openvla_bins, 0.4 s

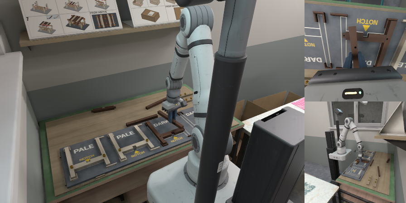R 108 98 1148, 1 86 51, -80 31 -51, 17. Base. Camera 751, -1 -86 -51

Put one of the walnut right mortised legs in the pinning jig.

168 138 138 127 151 143 0 128 128 128
